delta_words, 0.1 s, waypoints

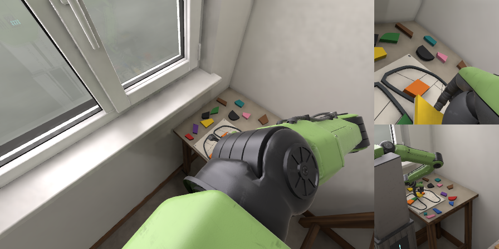R 214 684 342, 1 100 4, 62 -4 78, 20, tips 15 22 124, 15 70 125, 7 43 69, -10 40 61. Base. Head -49 56. Camera 751, 0 82 57, 100 0 0

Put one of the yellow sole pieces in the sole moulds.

R left 3 down 15 near 45 tipnear 2 cw 12 tipleft 1 close 14t500505499i500496499m500500500r500500500 E502500
